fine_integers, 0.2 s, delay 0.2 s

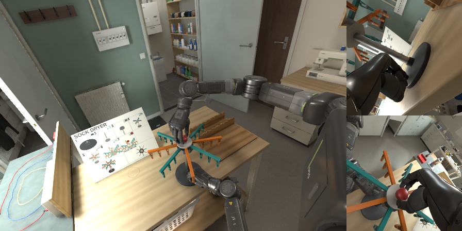R 499 -70 265, 0 0 -100, -4 100 0, 29, tips 15 24 125, 24 69 126, 7 68 125, -10 40 66, -21 39 59. L 459 -30 20, 63 22 -74, -75 41 -52, 0, tips 21 -44 80, 17 -50 125, 6 -43 75, -10 -40 66, -22 -38 60. Base. Camera 168 351 758, 55 -62 -56, -81 -57 -15
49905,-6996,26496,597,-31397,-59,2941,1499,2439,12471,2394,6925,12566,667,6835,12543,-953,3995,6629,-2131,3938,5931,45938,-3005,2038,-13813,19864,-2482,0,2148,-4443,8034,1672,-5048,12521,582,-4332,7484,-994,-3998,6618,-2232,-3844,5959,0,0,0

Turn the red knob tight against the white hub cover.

49989,-7022,26397,-5294,-30961,-84,935,1856,5927,11076,2170,5077,11988,564,5196,11850,-953,3995,6329,-2131,3938,5631,45859,-2771,1142,-13863,19973,-2290,0,2144,-4454,8040,1680,-4675,12330,573,-4334,7560,-1006,-4015,6589,-2230,-3844,5951,-10,2,1
